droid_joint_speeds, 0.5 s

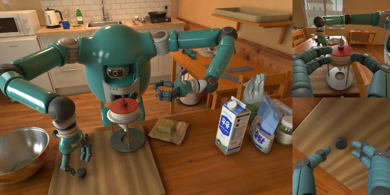R joints 101 61 -75 89 90 -83 -95, 568 -204 74, 0 1 -100, -82 57 0, 48, tips 0 -33 145, 12 32 147, -12 32 147. L joints 99 92 -95 118 24 50 141, 423 109 250, -2 -100 1, -100 2 -2, 34, tips 0 27 130, 12 -25 131, -12 -25 131. Torso joints 388. Base. Camera 1076 -58 609, -85 17 -50, 21 98 -3

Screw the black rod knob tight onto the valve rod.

[-0.09, -0.04, -0.02, -0.04, -0.07, 0.08, -0.01, 0.77, 0.000, 0.014, 0.000, 0.000, -0.014, 0.000, 0.000, -0.016, 0.000, 0.00, 0.00, 0.00, 0.00, 0.00, 0.00, 0.00, 0.73, 0.000, 0.000, 0.000, 0.000, 0.000, 0.000, 0.000, 0.000, 0.000, 0.000, 0.000, 0.000, 0.000]
